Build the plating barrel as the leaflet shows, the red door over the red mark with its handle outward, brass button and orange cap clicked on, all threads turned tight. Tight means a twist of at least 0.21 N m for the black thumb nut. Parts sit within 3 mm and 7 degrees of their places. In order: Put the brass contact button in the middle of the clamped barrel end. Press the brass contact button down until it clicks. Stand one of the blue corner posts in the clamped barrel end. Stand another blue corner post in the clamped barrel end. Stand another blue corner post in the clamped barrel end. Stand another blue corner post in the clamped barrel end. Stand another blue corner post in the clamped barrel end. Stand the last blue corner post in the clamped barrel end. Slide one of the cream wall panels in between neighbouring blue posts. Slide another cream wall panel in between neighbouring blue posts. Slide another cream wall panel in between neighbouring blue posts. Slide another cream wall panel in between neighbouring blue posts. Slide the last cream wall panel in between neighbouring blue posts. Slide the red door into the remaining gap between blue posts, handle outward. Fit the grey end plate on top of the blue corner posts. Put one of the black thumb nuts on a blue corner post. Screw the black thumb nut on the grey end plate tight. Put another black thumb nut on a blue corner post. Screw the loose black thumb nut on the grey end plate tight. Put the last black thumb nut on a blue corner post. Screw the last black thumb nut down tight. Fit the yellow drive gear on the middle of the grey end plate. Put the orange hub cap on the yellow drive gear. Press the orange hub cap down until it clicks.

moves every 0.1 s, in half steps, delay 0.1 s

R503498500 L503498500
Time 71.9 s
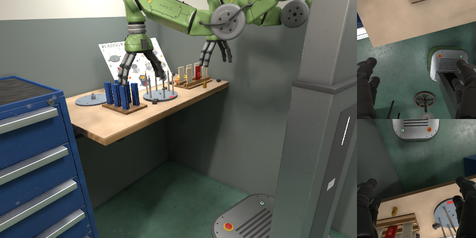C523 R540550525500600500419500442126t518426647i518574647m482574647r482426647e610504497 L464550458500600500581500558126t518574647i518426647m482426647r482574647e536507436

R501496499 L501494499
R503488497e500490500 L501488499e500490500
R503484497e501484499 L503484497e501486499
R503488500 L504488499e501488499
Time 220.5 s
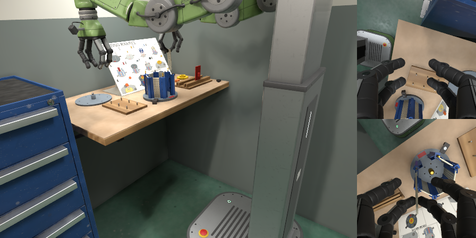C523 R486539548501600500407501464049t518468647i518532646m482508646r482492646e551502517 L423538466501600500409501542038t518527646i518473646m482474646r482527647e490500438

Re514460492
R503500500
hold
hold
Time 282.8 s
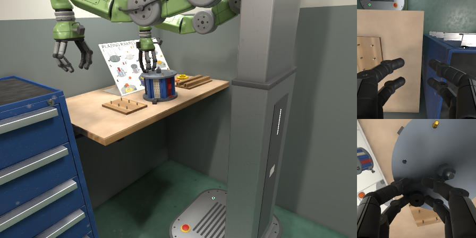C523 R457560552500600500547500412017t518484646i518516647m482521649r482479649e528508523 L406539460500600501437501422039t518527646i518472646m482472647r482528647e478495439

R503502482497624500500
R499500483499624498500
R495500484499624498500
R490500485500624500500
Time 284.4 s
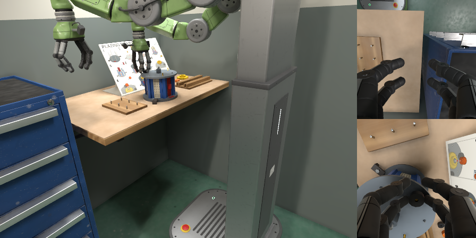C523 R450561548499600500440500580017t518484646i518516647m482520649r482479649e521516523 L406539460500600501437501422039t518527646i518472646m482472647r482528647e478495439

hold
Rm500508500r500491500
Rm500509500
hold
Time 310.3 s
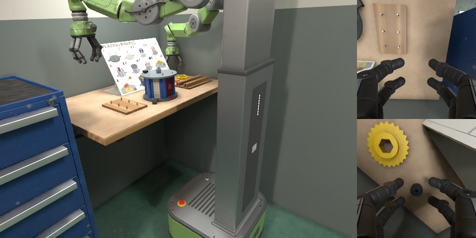C523 R485583659500600500402500482040t518472647i518528647m482528646r482471647e527510595 L402539501500600501437500422039t518527646i518472646m482472647r482528647e474495480

hold
hold
R500498500
hold
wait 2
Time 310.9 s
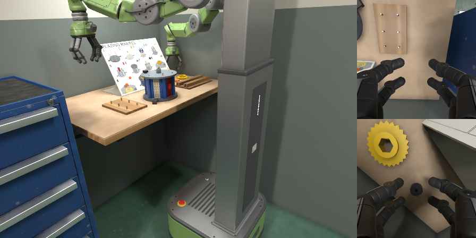C523 R485583660500600500402500482040t518472647i518528647m482528646r482471647e527510596 L402539501500600501437500422039t518527646i518472646m482472647r482528647e474495480

R503520500500496500500
R503540500500492500500
R504548499
R502540499
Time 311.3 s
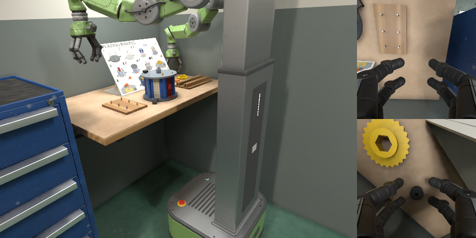C523 R485588660500600500402500479040t518472647i518528647m482528646r482471647e527509597 L402538501500600501437500422039t518527646i518472646m482472647r482528647e474495480

R502524499
hold
hold
hold
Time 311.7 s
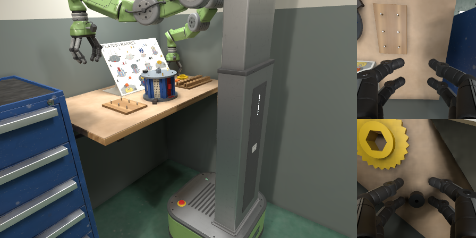C523 R485593660500600500402500479040t518472647i518528647m482528646r482471647e526508598 L402539501500600501437500422039t518527646i518472646m482472647r482528647e474495480

hold
Rt500509500i500494500m500496501r500506500
R502500499i500495500r500504501
Rt500509500m500496501r500504501
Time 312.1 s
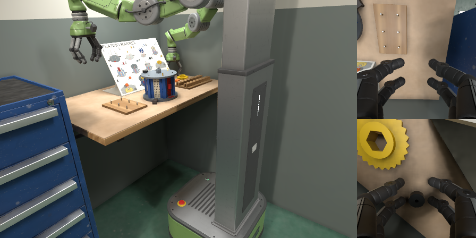C523 R485593660500600500402500479034t518476647i518526647m482526647r482474647e526509598 L402539501500600501437500422039t518527646i518472646m482472647r482528647e474495480

Rt500506500i500495500m500496501r500504501
Ri500495500m500495500r500505500
Rt500502500i500495500m500495500r500506500
Ri500495500m500494499r500506499
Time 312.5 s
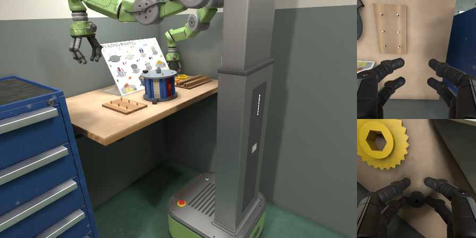C523 R485593660500600500402500479021t518484647i518520647m482522648r482478648e526508598 L402539501500600501437500422039t518527646i518472646m482472647r482528647e474495480

Ri500497500m500494500r500507499
Rr500507499
hold
Rm500494499
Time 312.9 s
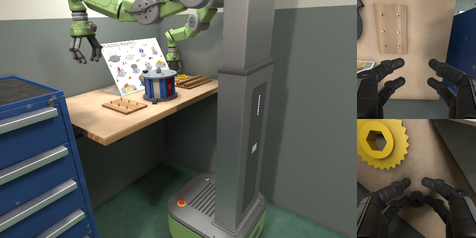C523 R485593660500600500402500479017t518484647i518516647m482521649r482479648e526508598 L402539501500600501437500422039t518527646i518472646m482472647r482528647e474495480

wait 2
R500492497
R502480499
R502450499
R503422497
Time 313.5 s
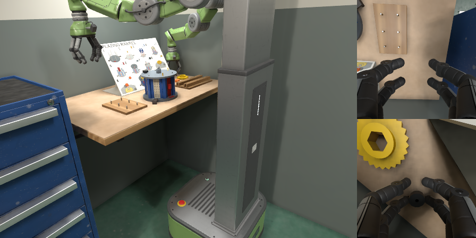C523 R485591660500600500402500478017t518484647i518516647m482521649r482479649e526509597 L402539501500600501437500422039t518527646i518472646m482472647r482528647e474495480

R503402497
R503396497
R500394497498498501500
R498396494498494501500
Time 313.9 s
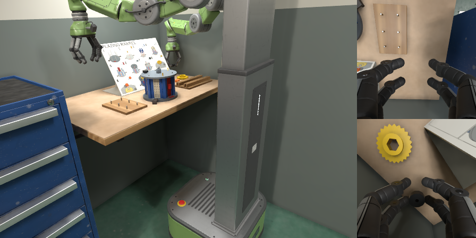C523 R485573660500600501402500478017t518484647i518516647m482521649r482479649e528510595 L402538501500600501437500422039t518527646i518472646m482472647r482528647e474495480

R494402479499478498500
R488410463499458498500
R481436441499434498500
R474462423499414498500
